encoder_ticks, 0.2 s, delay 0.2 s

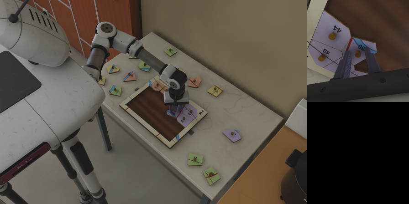R joints -41 95 106 121 94 74 52, 631 -123 32, 0 -1 -100, -75 66 0, 30. Torso joints 635. Base. Camera -13 -636 1223, 41 42 -81, 71 -71 -1
1579,3130,3252,3421,3113,2884,2643,30,635,0,0,2048

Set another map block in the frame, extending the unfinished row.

1644,3146,3210,3373,3062,2913,2671,30,635,0,0,2048
